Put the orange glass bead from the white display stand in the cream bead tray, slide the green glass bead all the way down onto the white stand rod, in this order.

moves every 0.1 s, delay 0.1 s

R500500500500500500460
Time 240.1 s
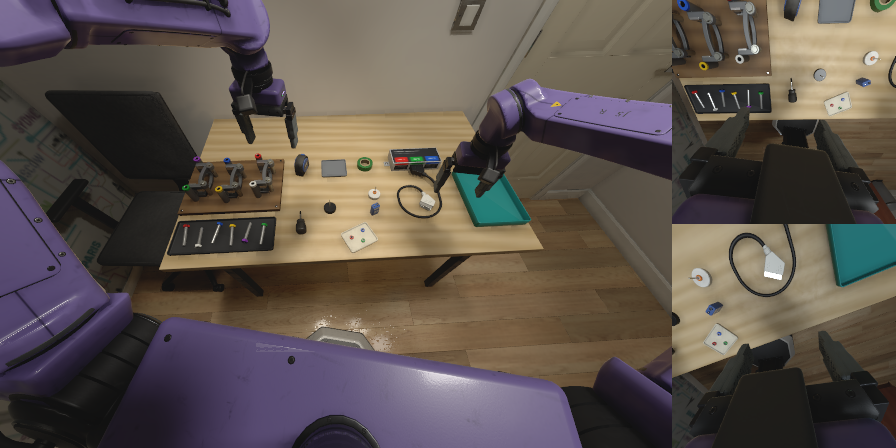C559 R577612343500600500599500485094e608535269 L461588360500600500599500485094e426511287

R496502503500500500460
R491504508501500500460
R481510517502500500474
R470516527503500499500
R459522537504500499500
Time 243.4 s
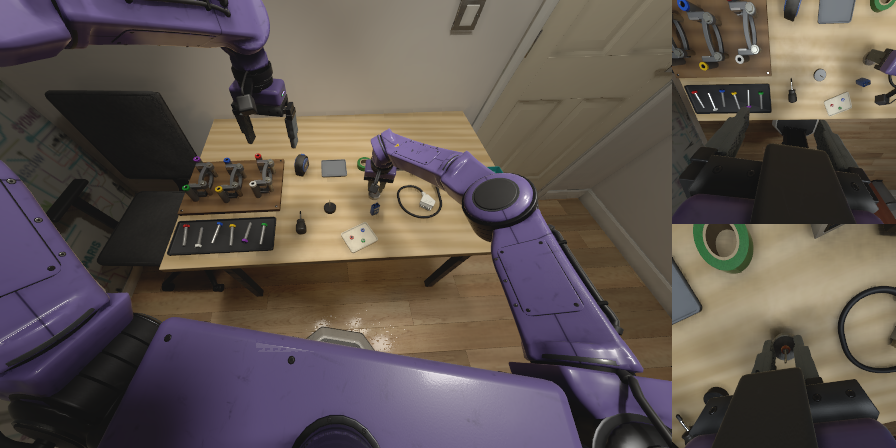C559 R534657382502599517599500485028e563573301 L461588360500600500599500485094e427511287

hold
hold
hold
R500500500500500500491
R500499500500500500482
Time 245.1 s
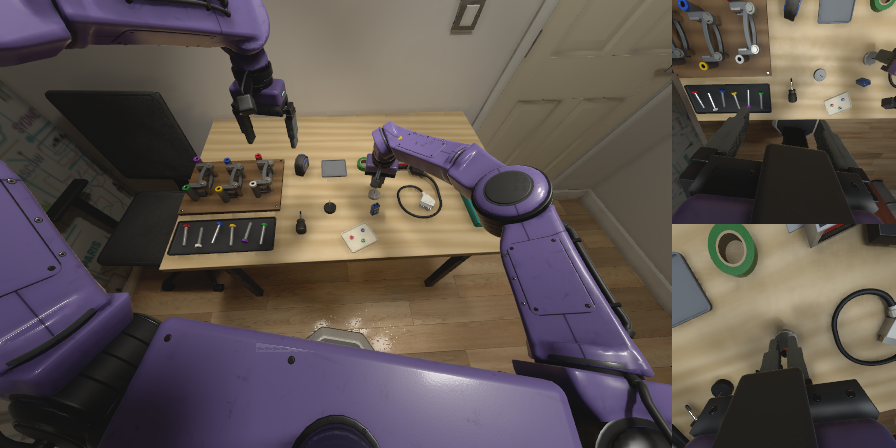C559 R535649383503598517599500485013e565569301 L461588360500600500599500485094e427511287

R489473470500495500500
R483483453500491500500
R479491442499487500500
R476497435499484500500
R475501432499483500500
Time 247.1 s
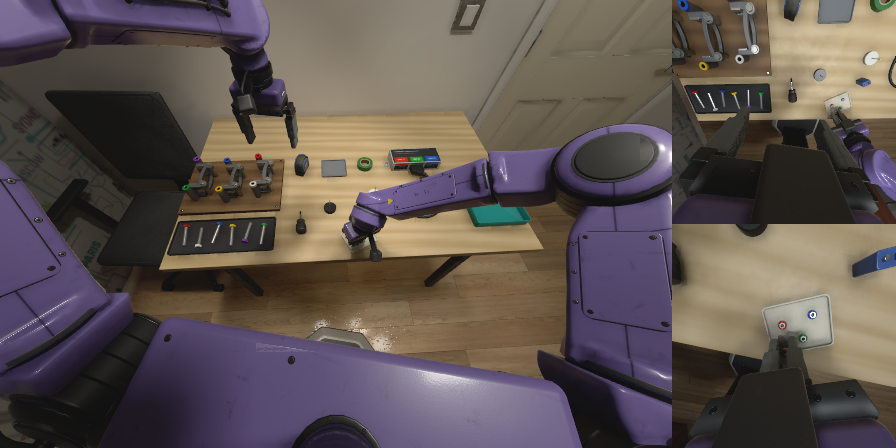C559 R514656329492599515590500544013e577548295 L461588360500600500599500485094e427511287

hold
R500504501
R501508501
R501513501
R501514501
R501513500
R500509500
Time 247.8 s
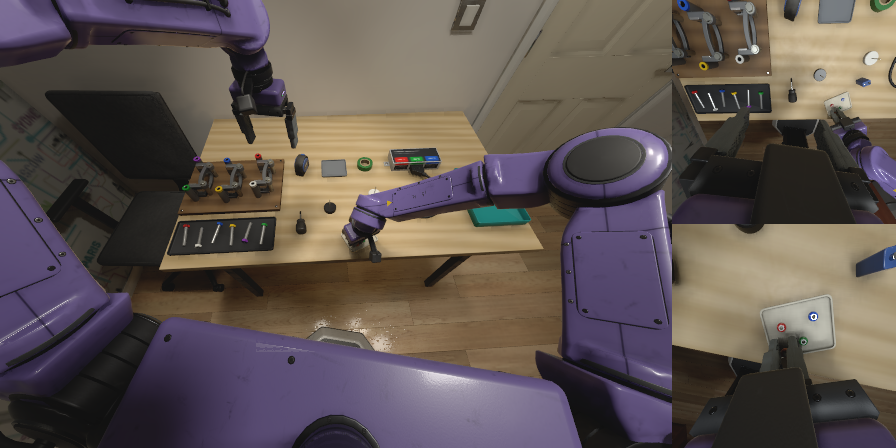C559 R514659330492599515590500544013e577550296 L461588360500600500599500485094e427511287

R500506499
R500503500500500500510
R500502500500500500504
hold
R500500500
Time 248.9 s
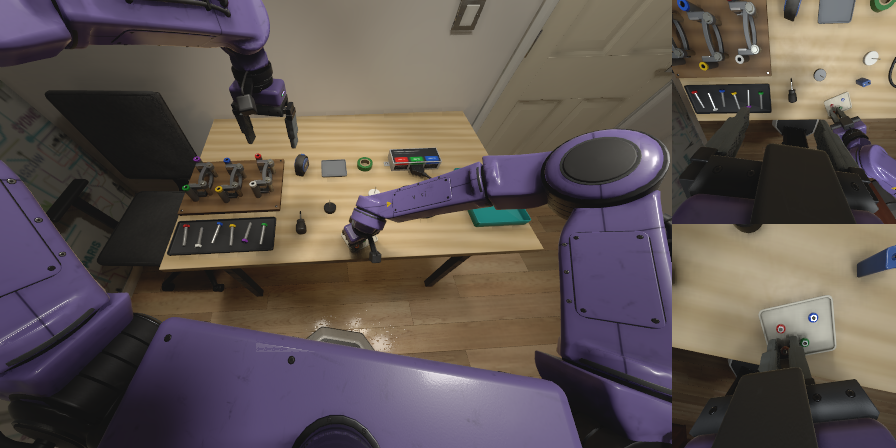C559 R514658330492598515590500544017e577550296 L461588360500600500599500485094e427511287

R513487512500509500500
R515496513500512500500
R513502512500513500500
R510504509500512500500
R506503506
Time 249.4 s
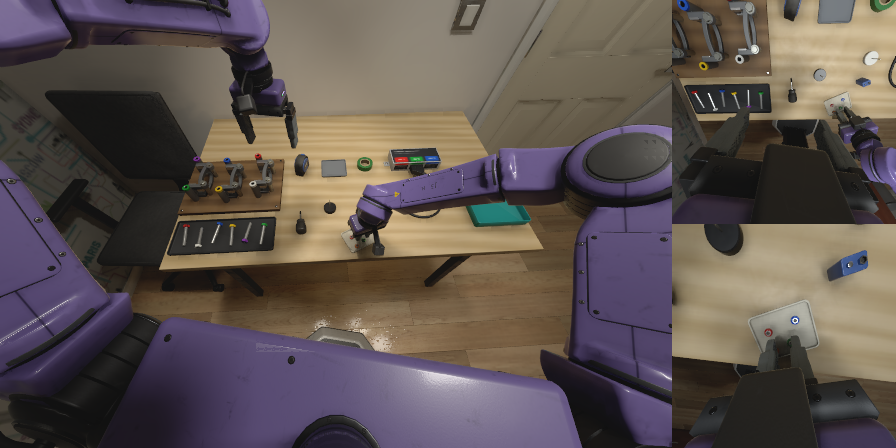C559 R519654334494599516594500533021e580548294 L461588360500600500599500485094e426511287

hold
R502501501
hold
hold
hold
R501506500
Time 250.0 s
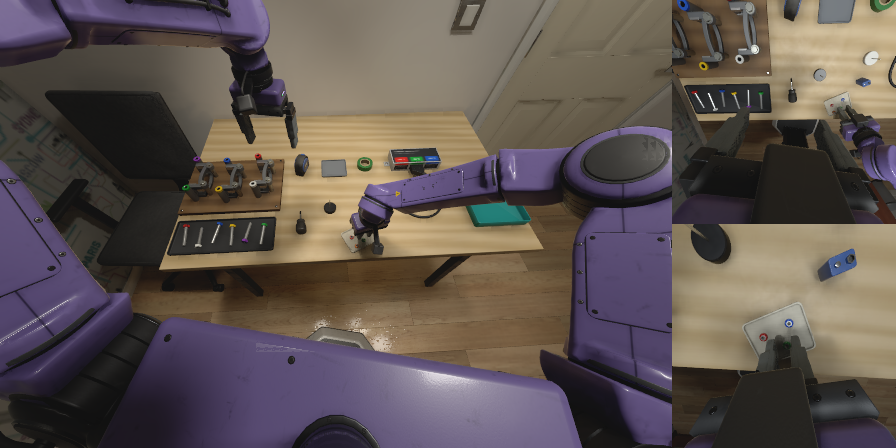C559 R520655335495598517596500528021e580548294 L461588360500600500599500485094e426511287

R502511501
R502515501
R501516501
R500513500
R500510500
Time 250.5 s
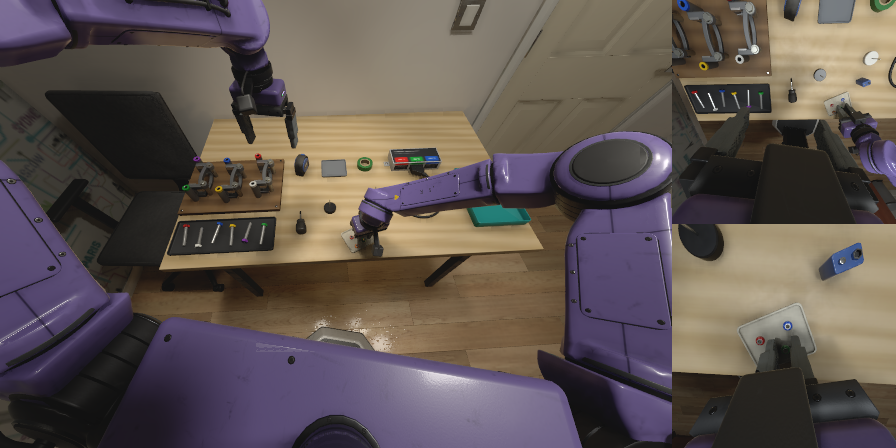C559 R520659335495599516596500528021e579550295 L461588360500600500599500485094e426511287

hold
R500503500
hold
R500500500500500500489
R500500500
hold
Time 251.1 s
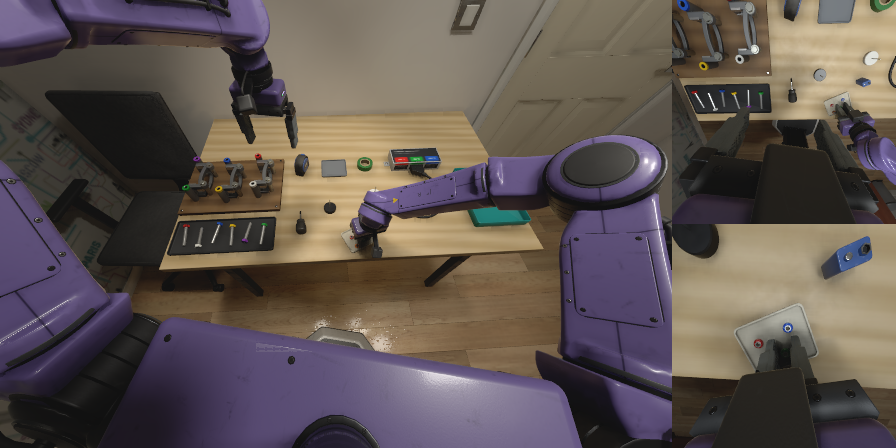C559 R520661335495599516596500528021e579552296 L461588360500600500599500485094e427511287

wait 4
R500500500500500500496
hold
hold
R500491499
R500481500
R501464503500502500500
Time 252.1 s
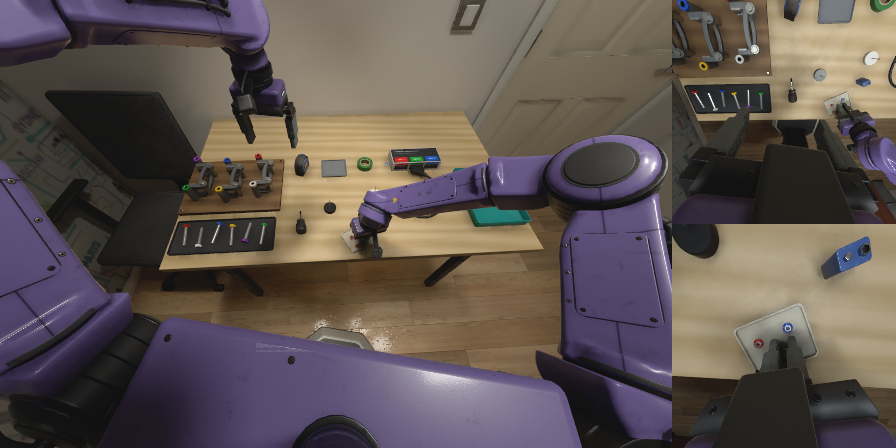C559 R520661335495599516596500528013e579552296 L461588360500600500599500485094e427511287

R503453508500504500500
R507452523500508500500
R512459540500511500500
R516473556500513500500
R519486566500514500500
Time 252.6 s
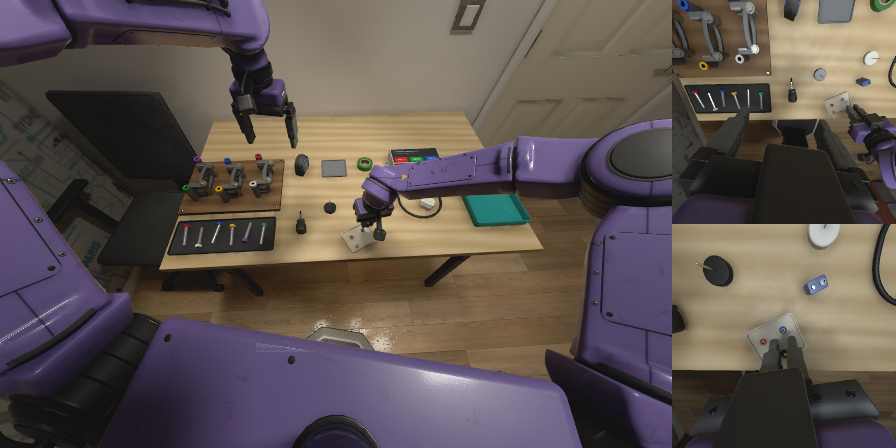C559 R523645342496598517598500521013e582545293 L461588360500600500599500485094e427511287

R520494571500514500500
R521498572500514500500
R521499570501514500500
R520501565501514500500
R517505556501514500500
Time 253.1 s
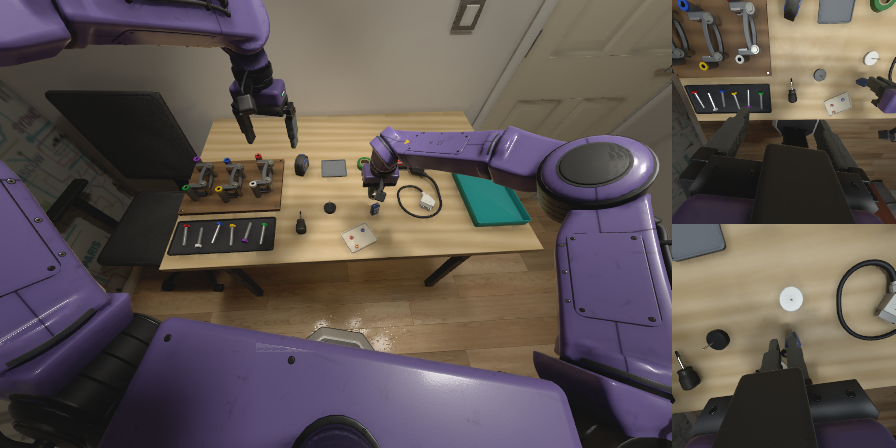C559 R529643365499599516600500505013e577553297 L461588360500600500599500485094e426511287

R513509546501514500500
R509513531501512499500
R505513518501510499500
R503510509
R501506503
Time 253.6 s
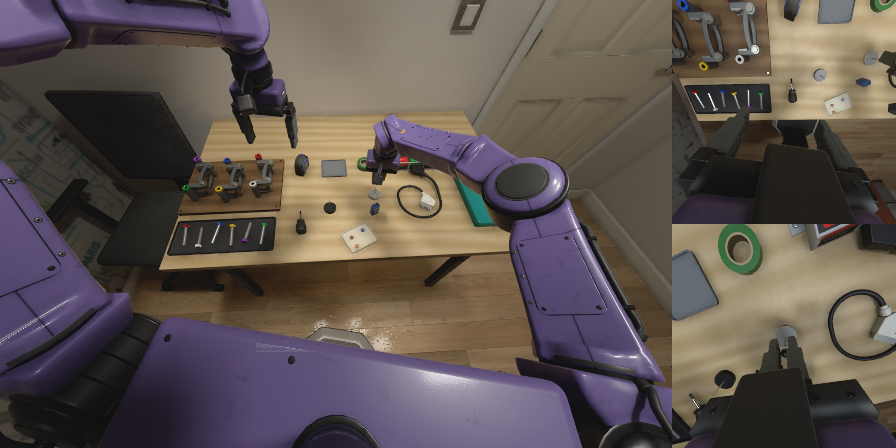C559 R534646382502599517599500487013e567564300 L461588360500600500599500485094e427511287

hold
hold
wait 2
R500501500
R500502500
R500504500
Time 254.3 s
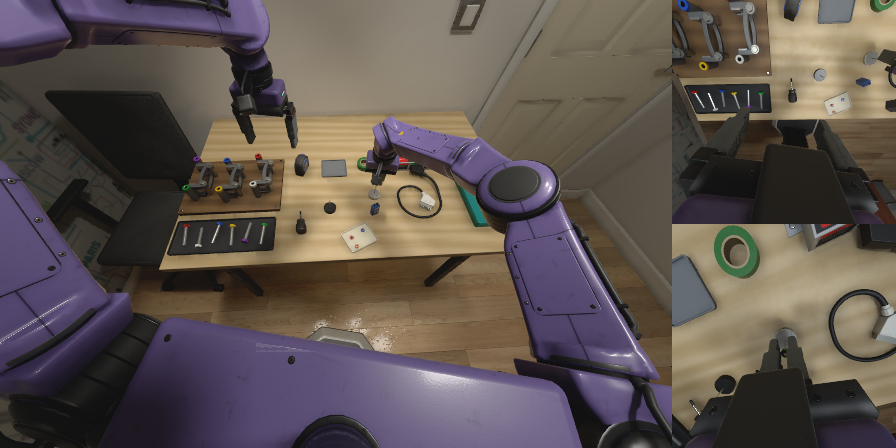C559 R535647382503598517599500485013e566566301 L461588360500600500599500485094e427511287

R500506500
R500507500
R500507500
R500507500
hold
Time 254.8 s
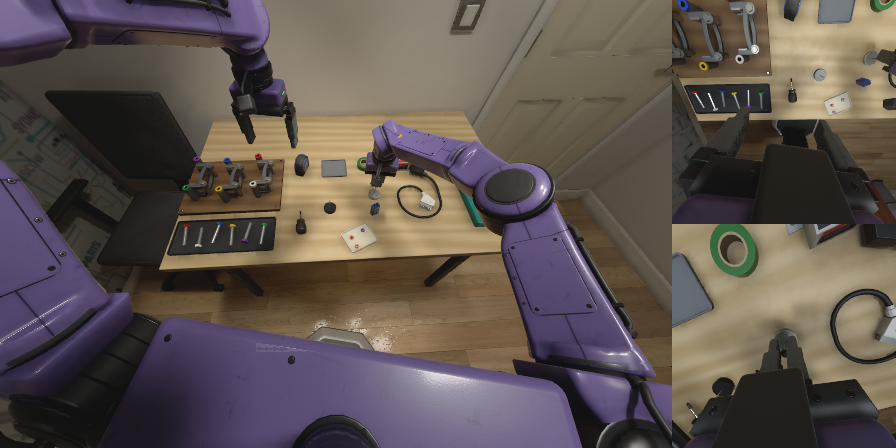C559 R535650382503599517599500485013e565567301 L461588360500600500599500485094e427511287

hold
hold
hold
R500506500
R500512500
R499519500
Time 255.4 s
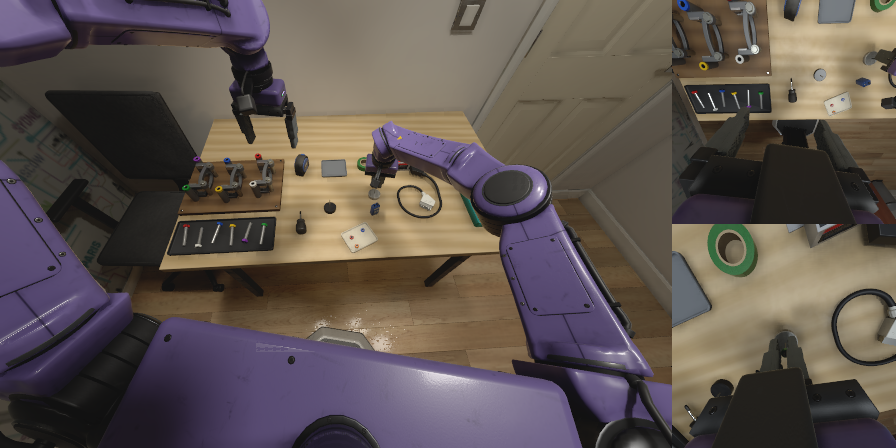C559 R535651383503598517599500485013e565568301 L461588360500600500599500485094e427511287

R499522500
R500520500
R500516500
R501510500
hold
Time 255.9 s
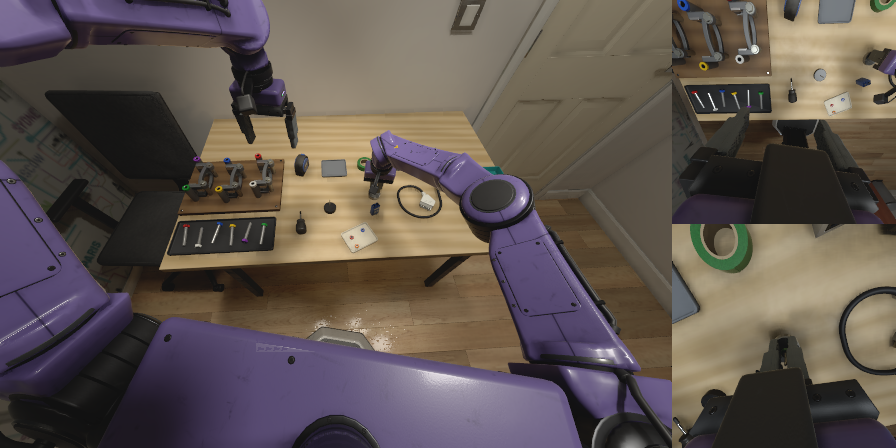C559 R535658382503599517599500485013e563573301 L461588360500600500599500485094e427511287

hold
hold
hold
R500501500500500500511
hold
hold
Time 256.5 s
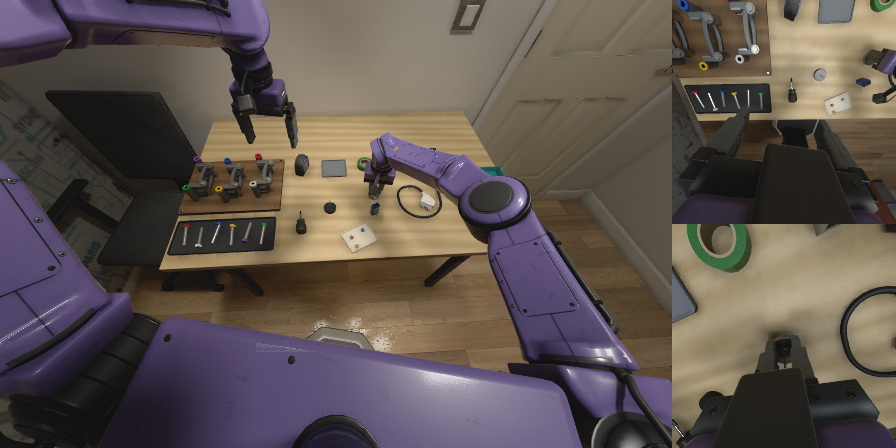C559 R535659383503598517599500485024e563574301 L461588360500600500599500485094e427511287

hold
R500497500500500500504
R500491500
R500481500
R500469500
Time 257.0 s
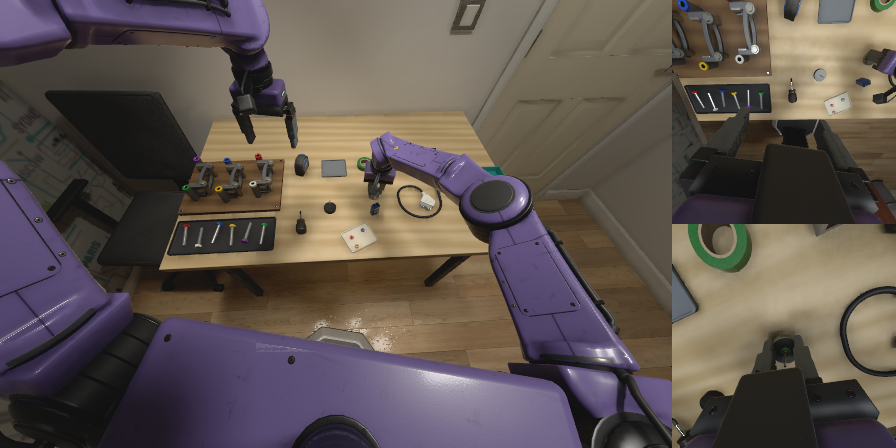C559 R535658382503599517599500485028e563574301 L461588360500600500599500485094e427511287

R500457498500500500540e509468499
R500447496500500500540e512460496
R501444489500500500536e516453494
R502446481
R503453475
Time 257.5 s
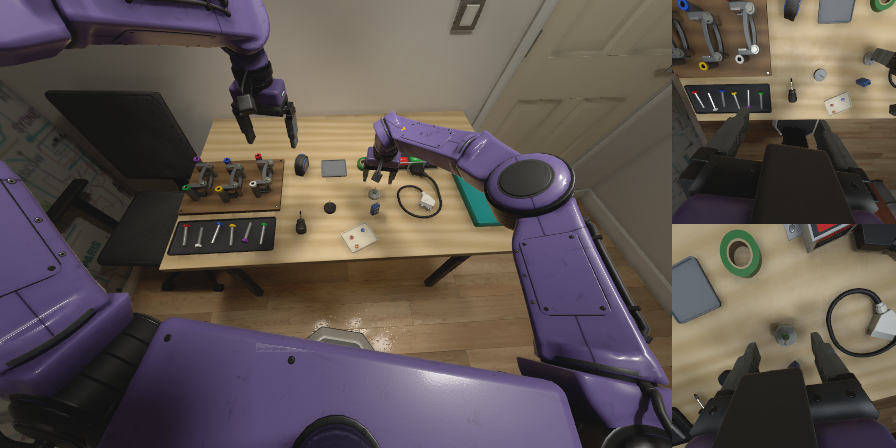C559 R535641381503598518599500485089e567562300 L461588360500600500599500485094e427511287

R503463472
R502472474
R501481479
R501488486
hold
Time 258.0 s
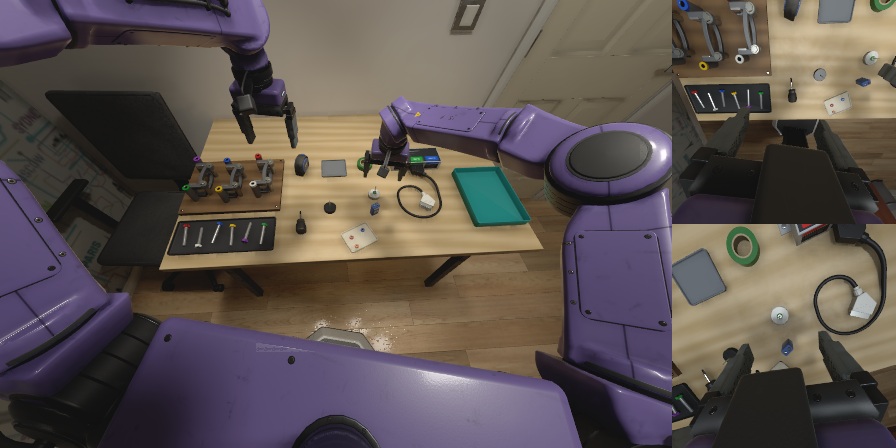C559 R535629372503598518599500485094e575548296 L461588360500600500599500485094e426511287

hold
hold
hold
hold
hold
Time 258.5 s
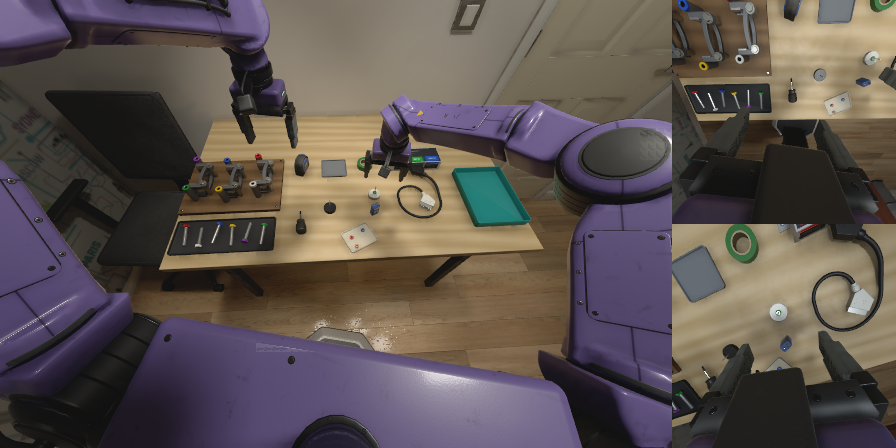C559 R535628371503598517599500485094e577546295 L461588360500600500599500485094e426511287

hold
hold
hold
hold
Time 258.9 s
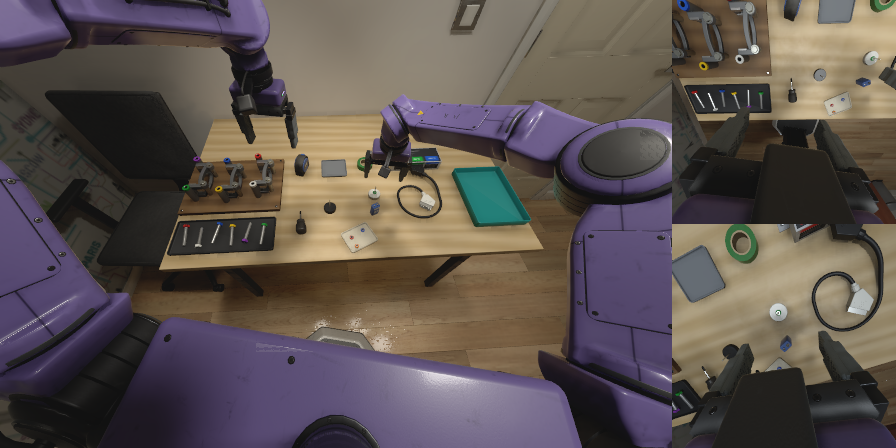C559 R535628371503598517599500485094e577546295 L461588360500600500599500485094e427511287

hold
hold
hold
hold
hold
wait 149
done
